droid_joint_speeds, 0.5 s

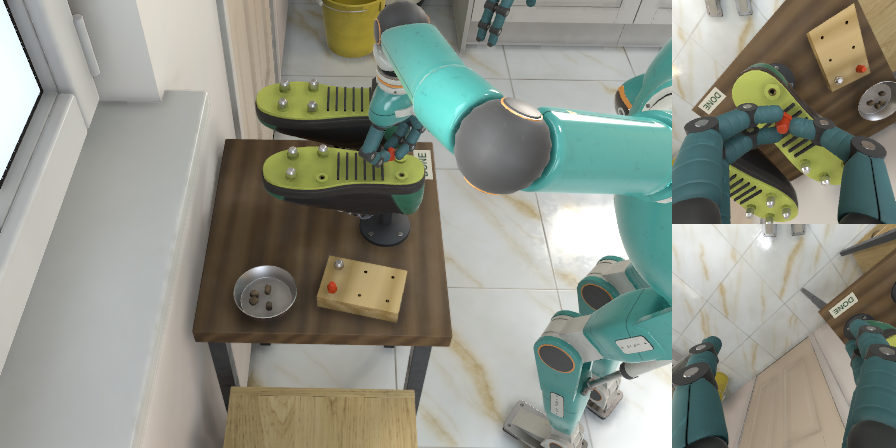R joints 115 44 -64 104 103 -100 -2, 420 -17 260, 0 0 -100, 0 100 0, 126, tips 0 -75 146, 12 74 147, -12 74 147. L joints -30 122 51 114 -69 77 124, 400 349 199, 0 1 -100, 9 100 1, 5, tips 0 13 129, 12 -9 131, -12 -9 131. Torso joints 425. Base. Camera -38 994 971, 41 -48 -77, -76 -65 1

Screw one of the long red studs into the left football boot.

[0.00, 0.00, 0.00, 0.00, 0.00, 0.00, 0.00, 0.00, 0.000, 0.000, 0.000, 0.000, 0.000, 0.000, 0.000, 0.000, 0.000, 0.02, 0.31, -0.11, -0.03, 0.10, -0.23, 1.21, 1.00, 0.000, 0.000, 0.000, 0.000, 0.000, 0.000, 0.000, 0.000, 0.000, 0.000, 0.000, 0.000, 0.000]
